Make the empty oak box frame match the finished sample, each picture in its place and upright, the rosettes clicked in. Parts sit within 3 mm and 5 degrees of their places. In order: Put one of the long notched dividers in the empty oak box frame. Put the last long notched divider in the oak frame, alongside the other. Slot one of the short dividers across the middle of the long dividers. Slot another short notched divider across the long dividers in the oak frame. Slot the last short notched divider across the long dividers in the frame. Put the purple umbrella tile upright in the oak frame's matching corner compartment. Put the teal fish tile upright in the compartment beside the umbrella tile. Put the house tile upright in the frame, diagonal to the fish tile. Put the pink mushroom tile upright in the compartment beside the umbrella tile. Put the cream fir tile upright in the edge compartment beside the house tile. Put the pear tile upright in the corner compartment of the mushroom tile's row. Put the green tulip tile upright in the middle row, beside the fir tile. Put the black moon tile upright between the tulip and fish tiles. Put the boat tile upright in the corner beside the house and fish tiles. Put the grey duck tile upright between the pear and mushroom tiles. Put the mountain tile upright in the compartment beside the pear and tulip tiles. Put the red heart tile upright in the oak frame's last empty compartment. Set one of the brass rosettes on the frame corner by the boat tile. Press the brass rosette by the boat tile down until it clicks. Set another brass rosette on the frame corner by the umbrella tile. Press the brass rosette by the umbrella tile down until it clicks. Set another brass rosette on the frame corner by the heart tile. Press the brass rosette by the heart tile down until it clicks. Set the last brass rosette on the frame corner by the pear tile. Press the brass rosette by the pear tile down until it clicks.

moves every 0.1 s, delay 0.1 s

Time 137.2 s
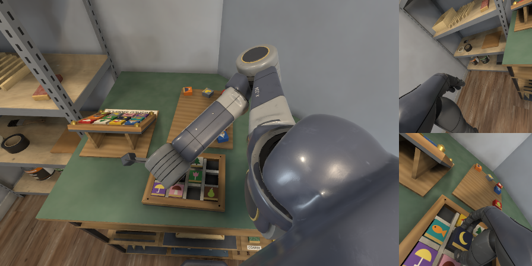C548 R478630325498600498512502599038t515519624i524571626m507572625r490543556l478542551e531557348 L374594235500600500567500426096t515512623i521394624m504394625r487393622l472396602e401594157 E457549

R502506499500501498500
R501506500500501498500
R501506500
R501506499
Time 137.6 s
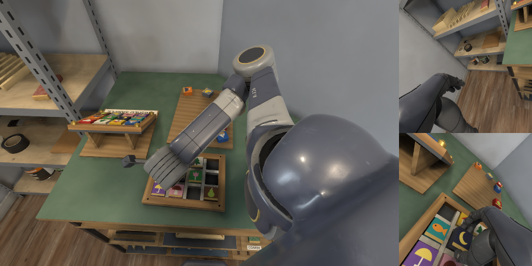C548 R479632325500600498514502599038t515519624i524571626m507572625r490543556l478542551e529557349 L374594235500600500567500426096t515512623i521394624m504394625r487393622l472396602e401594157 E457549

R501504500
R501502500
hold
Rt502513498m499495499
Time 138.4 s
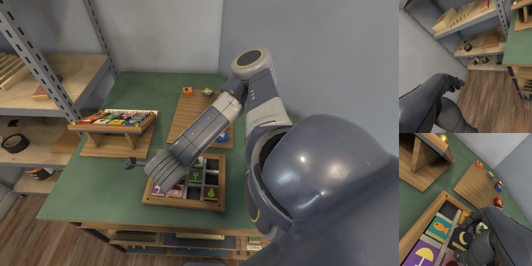C548 R479634325500600498514502599038t516519624i524571626m506572625r490543556l478542551e529559349 L374594235500600500567500426096t515512623i521394624m504394625r487393622l472396602e401594157 E457549

R501498500t500498500i500502500m501502500
R501498499t500497500i500503500m500503500
R501497499t500496500i500504500m500504500
R501494500t500493500i500509500m500508500r500498504l501498502
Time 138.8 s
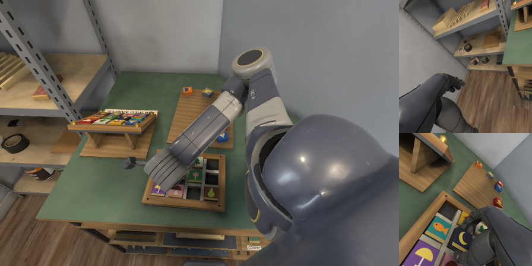C548 R479633325500600498514502599042t515516625i524573626m507574625r490543556l478542551e529559349 L374594235500600500567500426096t515512623i521394624m504394625r487393622l472396602e401594157 E457549

R501488500t500496500r500499504l501497504
R503482502500502500500r500498507l500499504
R513479512500510501500l500499503e520485498
R524480525500519500500r500500503e531474496
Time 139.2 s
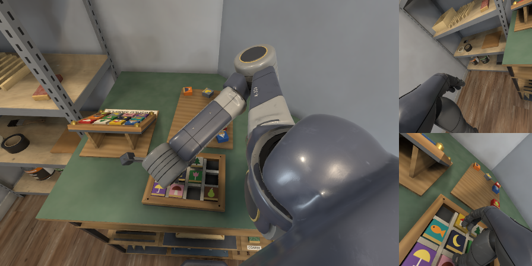C548 R479628325500600498515502599056t515511625i524582626m507582625r490541560l479540554e530556348 L374594235500600500567500426096t515512623i521394624m504394625r487393622l472396602e401594157 E457549

R533488535500527500500r500500502l500500502e535474492
R538496542501533500500r500500502l500500502e538486490
R541500544501535500500e539495489
R542500545501535500500r500500502l500500502e534499488
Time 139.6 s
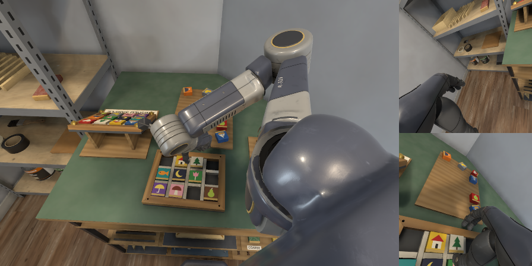C548 R492623340499600499552501586056t515511625i524582626m507582625r490541564l478540557e546547345 L374594235500600500567500426096t515512623i521394624m504394625r487393622l472396602e401594157 E457549

R541500545501535499500e529500489
R540501543500533499500l501500501e520503491
R534507537500529499500e513507495
R527515529501523499500l501499501e505511499
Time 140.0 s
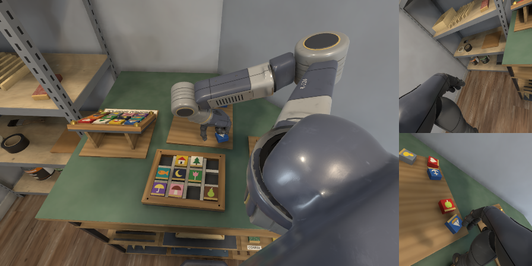C548 R510623360499600499588501548056t515511625i524582626m507582625r490541566l478540559e559547340 L374593235500600500567500426096t515512623i521394624m504394625r487393622l472396602e400593157 E457549

R516519516501513499500
R506517505
R500511499501500500500
hold
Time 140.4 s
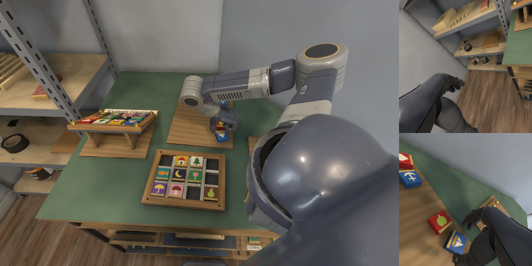C548 R518631368500600500596500527056t515511625i524582626m507582625r490540566l479539560e560552340 L374593235500600500567500426096t515512623i521394624m504394625r487393622l472396602e400593157 E457549

hold
hold
R501507499t500504500i500496500m500496500
R501514499t500505500m500495500
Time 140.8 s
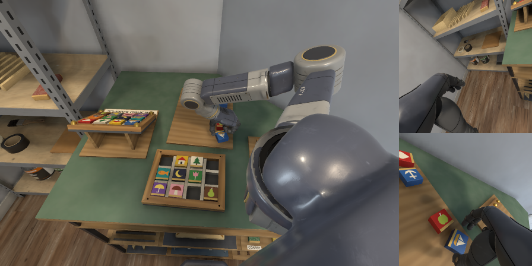C548 R518632368500600500596500527056t515511625i524582626m507582625r490540566l479539560e560553340 L374593235500600500567500426096t515512623i521394624m504394625r487393622l472396602e400593157 E457549

R501512499t500505500i500495500m500495500
R501507499t500504500i500494500m500495500
Rt500504500i500494500m500495500
Rt500504500i500494500m500495500
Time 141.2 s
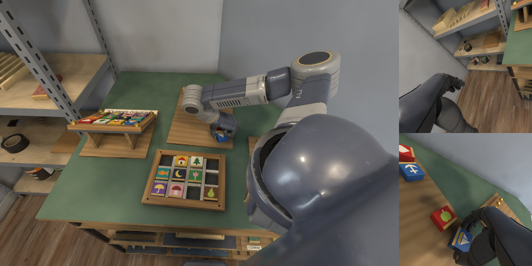C548 R518637368500600500596500527045t515516625i524577626m507576625r490540566l479539560e560556340 L374593235500600500567500426096t515512623i521394624m504394625r487393622l472396602e400593157 E457549

Rt500504500i500493500m500495500
Rt500501500i500498500m500499500
Rt500506499i499497499m499498499r500500499l500500499
Rt501511498i499496498m499497498r500500497l500500498
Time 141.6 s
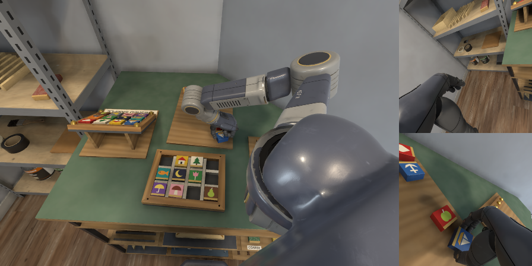C548 R518637368500600500596500527039t515517625i524571626m507572626r490540566l479539560e560556340 L374593235500600500567500426096t515512623i521394624m504394625r487393622l472396602e400593157 E457549

Rt501513497i499494498m500495498l501500497
Rt501512498r500500497
Rt501512498i499493499m500494499r500500497l501501497
R501498499r500500497
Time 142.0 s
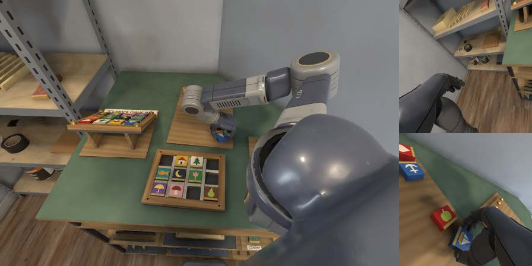C548 R518637368500600500596500527038t515519624i524572625m507572625r490540563l479539557e560556340 L374593235500600500567500426096t515512623i521394624m504394625r487393622l472396602e400593157 E457549

R501489499r500500497l500500498
R500478499500499500500r500500497l500500498e501485499
R496462497500493500500e502475497
R491450494500486500500r500501497l500501498e504468494
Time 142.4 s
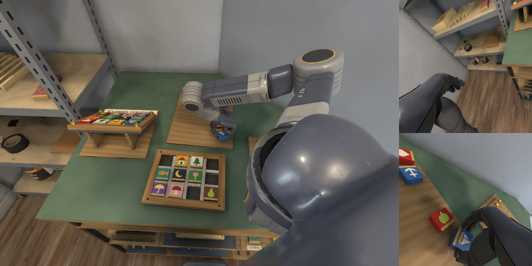C548 R518632368500600500596500528037t515519624i524572625m506572625r490540560l479539554e560553340 L374594235500600500567500426096t515512623i521394624m504394625r487393622l472396602e401594157 E457549

R484450490500475500500
R478454486499466500500e510481491
R476459485499462500500t500512498r499501499l500501499e513495491
R476463486500461500500e514499491
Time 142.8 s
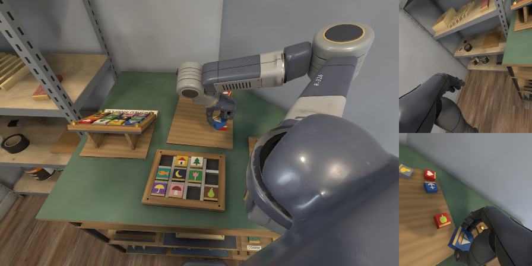C548 R511611364500600500580500560037t515519624i524572625m506572625r491541557l479540552e563541336 L374594235500600500567500426096t515512623i521394624m504394625r487393622l472396602e401594157 E457549

R475468486500461500500e515502492
R475472486500461501500r500501499l500501499e514500490
R476478485500461501500e515498488
R476484485500461500500
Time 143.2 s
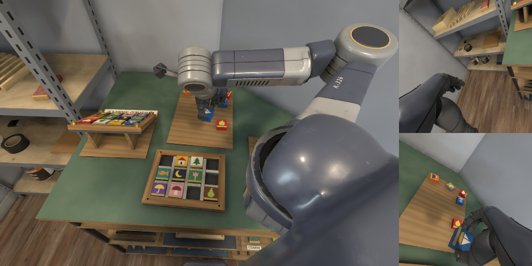C548 R500596358500600500532500595037t515519624i523572625m506572625r490542557l478541551e569541332 L374594235500600500567500426096t515512623i521394624m504394625r487393622l472396602e400594157 E457549

R475492485500461500500e513518495
R475499486500461501500
R476508486500461501500
R476517486500461500500
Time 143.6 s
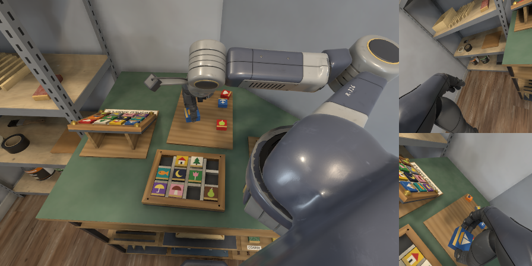C548 R488592352500600500473500596037t515519624i523572625m506572625r490542556l478542551e575546329 L374594235500600500567500426096t515512623i521394624m504394625r487393622l472396602e400594157 E457549

R476528486499461500500e504530499
R475537485499461501500e502532499
R475542485500461501500e496531502
R476544485500461501500e492529504
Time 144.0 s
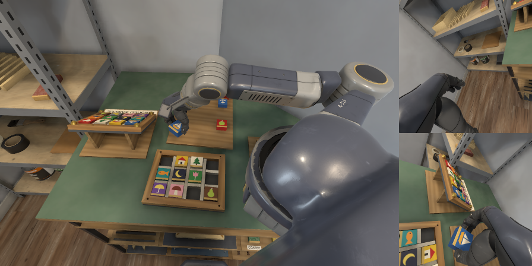C548 R477604346501600500424500564037t515519624i523572625m506572625r490542556l478542551e576559329 L374594235500600500567500426096t515512623i521394624m504394625r487393622l472396602e400594157 E457549

R478544487500465501500e486525507
R481543488500470500500e485525508
R489535492499481500500e489519505
R497525496
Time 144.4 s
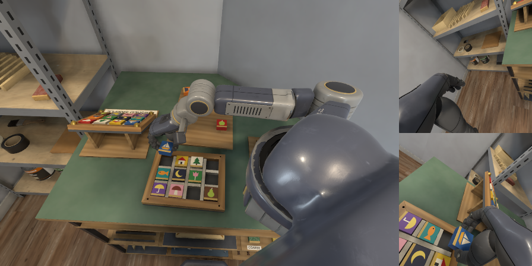C548 R467622340500600501401500517037t515519624i523572625m506572625r490542556l478542551e571570332 L374594235500600500567500426096t515512623i521394624m504394625r487393622l472396602e400594157 E457549

R501513498500499500500
R501504499
hold
hold
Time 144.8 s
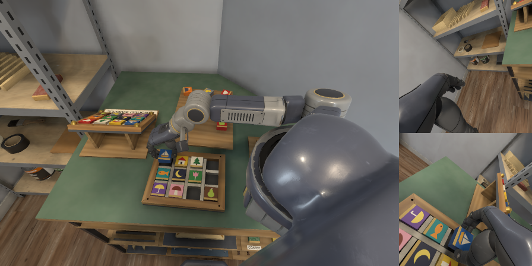C548 R466629340500600500401500510037t515519624i523572625m506572625r490542556l478542551e569574332 L374594235500600500567500426096t515512623i521394624m504394625r487393622l472396602e400594157 E457549

R501503499500500501500
R501507498
R501508498
R501507499
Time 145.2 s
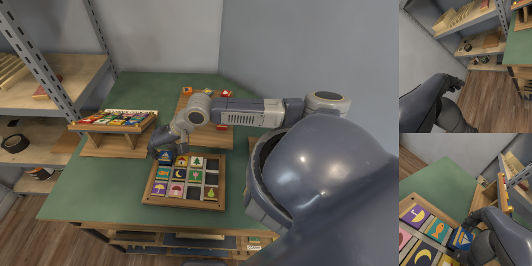C548 R466631339499600500401499510037t515519624i523572625m506572625r490542556l478542551e570575331 L374594235500600500567500426096t515512623i521394624m504394625r487393622l472396602e401594157 E457549

R501506500
R501504500
R501502499
hold
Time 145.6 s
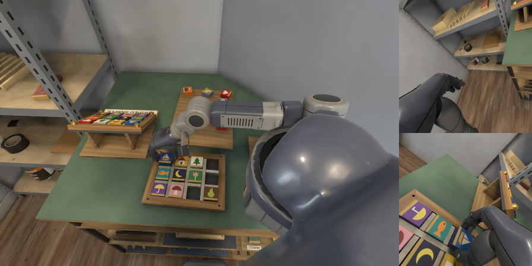C548 R466634339500600500401500510037t515519624i523572625m506572625r490542556l478542551e570577331 L374594235500600500567500426096t515512623i521394624m504394625r487393622l472396602e401594157 E457549

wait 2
R500499499t500506499i500497499m500497499
R500498500t499500500i500499500m500499500
Rt500499500i500502500m500502500
R501498499t500498500i500503500m500503500
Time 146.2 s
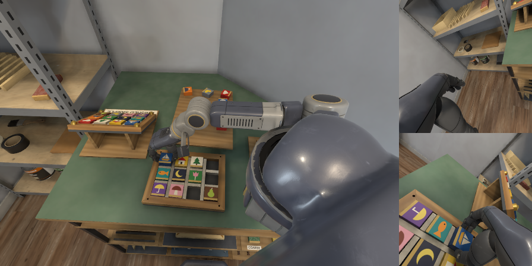C548 R466634339499600500401499510039t514518624i524572625m506572625r490542556l478542551e570577331 L374594235500600500567500426096t515512623i521394624m504394625r487393622l472396602e401594157 E457549

R501496499t500497500i500504500m500504500
R501494500t500493500i500509500m500508500r500499502l500499501
R501487500t501495500r500497503l501497503
R502480503500502500500m500505500r500498506l500499504
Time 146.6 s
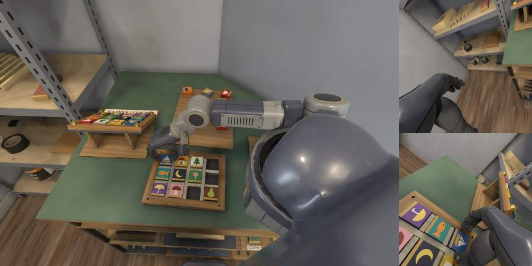C548 R466632339499600500401499510048t514514624i524577625m506577625r490542556l478542551e570576331 L374594235500600500567500426096t515512623i521394624m504394625r487393622l472396602e401594157 E457549

R508478518500511500500r500499504l500499503
R516482536500522500500r500500503l500499506e509486496
R521489550500530500500r500500502
R523496556500535500500r500500502
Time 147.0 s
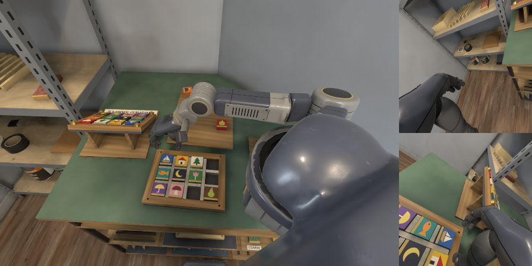C548 R470624348500600500404500527056t515511624i524582625m506582625r490540562l478539556e573571330 L374594235500600500567500426096t515512623i521394624m504394625r487393622l472396602e401594157 E457549

R525500559500536500500r500500502l501500501
R524500559500536500500r500500502e496500503
R524500559501537499500r500500502e491499508
R524500559501537499500e485500512
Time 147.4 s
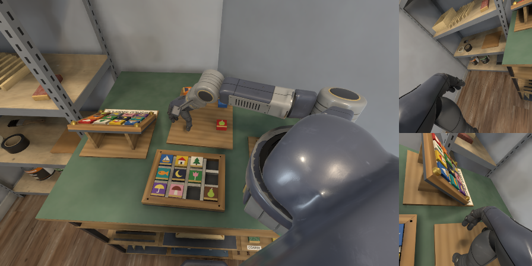C548 R480623373499600499432500573056t515511624i524582625m506582625r490540564l479539559e573571329 L374594235500600500567500426096t515512623i521394624m504394625r487393622l472396602e400594157 E457549

R524500559501537500500e481500514
R525499559501536500500e476497517
R525499559500536499500e471496519
R524500559500536499500e465497520
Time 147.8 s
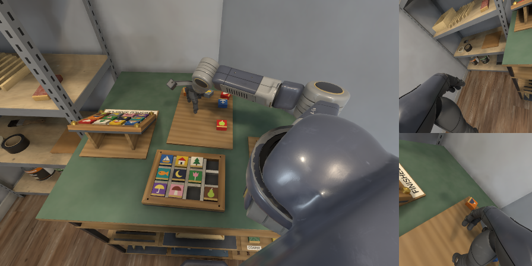C548 R491623400499600500481500598056t515511624i524582625m506582625r490540566l479539559e566570335 L374594235500600500567500426096t515512623i521394624m504394625r487393622l472396602e401594157 E457549

R522500556501535499500e459497520
R521499553501533499500e455495518
R518503544501528500500e455496515
R514508535501522499500
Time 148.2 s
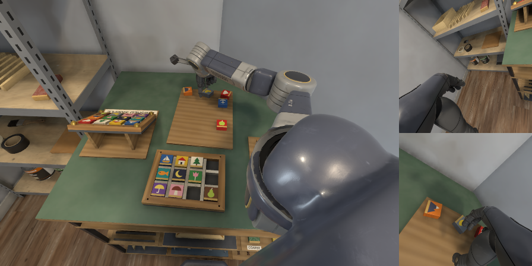C548 R501623425499600499533501594056t515511624i524582625m506582625r490540566l479539559e549568344 L374594235500600500567500426096t515512623i521394624m504394625r487393622l472396602e401594157 E457549

R512511529501518499500
R507515518501512499500
R503519506
R501514500
